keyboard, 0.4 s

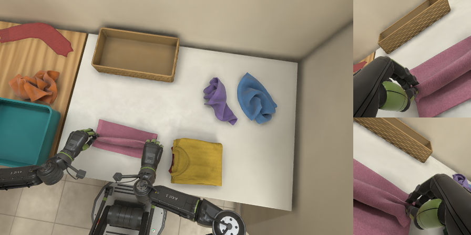R -121 864 36, -7 95 29, 21 -27 94, 0, tips 17 48 121, 22 61 127, 3 54 125, -12 50 121, -27 52 109. L -368 864 73, 20 95 22, -24 27 -93, 0, tips 17 -50 120, 23 -60 127, 5 -54 124, -12 -49 122, -27 -51 109. Base. Camera 897, 0 98 19, 100 0 0

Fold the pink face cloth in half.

R> a1 f5 s2 L> f2
